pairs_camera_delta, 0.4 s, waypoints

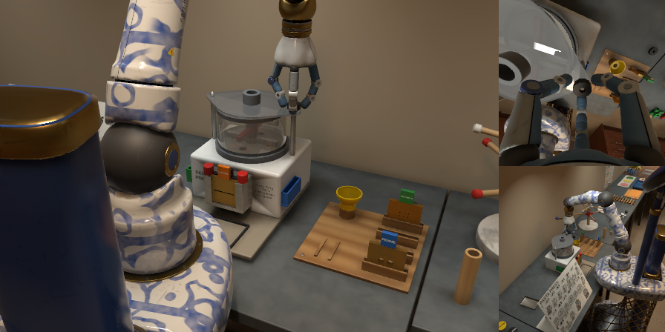R 96 -134 1059, 1 88 48, 80 29 -53, 34, tips 0 -25 146, 22 13 146, -22 12 146. Base. Camera 654, -2 -88 -48

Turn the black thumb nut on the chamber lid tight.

position x=-1 y=+1 z=+0 rotation rx=-0.5 ry=-45.4 rz=-25.2 grip=-1 thumb thumb_x=+0 thumb_y=+2 thumb_z=+0 index index_x=-1 index_y=-1 index_z=+0 middle middle_x=+1 middle_y=+0 middle_z=+0 | base forward=+0 left=+0 turn_left=+0.0
